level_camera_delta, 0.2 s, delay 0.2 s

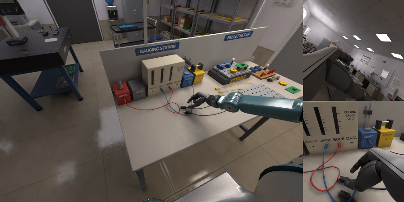R 226 494 470, -67 74 7, 11 1 99, 11, tips 15 29 125, 16 66 125, 7 43 74. L -417 -90 -162, -49 4 87, 82 37 44, 96, tips 15 12 123, 21 -106 124, 4 -106 125. Base. Head -22 45. Camera 543, 0 71 71, 100 0 0

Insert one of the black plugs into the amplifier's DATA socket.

R522497500502501514501t500500500i500500500m500500500 L500500500
